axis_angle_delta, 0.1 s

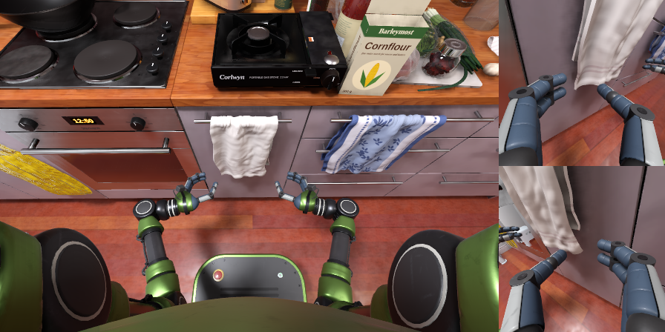R 461 -135 554, 79 59 -18, 58 -81 -12, 45, tips 0 -32 145, 12 31 147, -12 31 147. L 460 158 551, 79 -59 -18, -57 -81 12, 46, tips 0 32 145, 12 -31 147, -12 -31 147. Base. Head 0 60. Camera 98 0 1301, 50 0 -87, 0 -100 0

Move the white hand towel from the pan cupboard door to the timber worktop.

right position: 0.9 2.7 -2.7; rotation: 0.05 -0.95 0.32 9.4; gripper: 4.7; thumb: 0.0 -0.1 0.0; index: 0.0 0.1 0.0; middle: 0.0 0.1 0.0
left position: 0.9 -1.4 -2.7; rotation: -0.05 -0.96 -0.27 9.3; gripper: 4.7; thumb: 0.0 0.1 0.0; index: 0.0 -0.1 0.0; middle: 0.0 -0.1 0.0
base: 0.0 0.0 0.0
head: 0.1 0.0
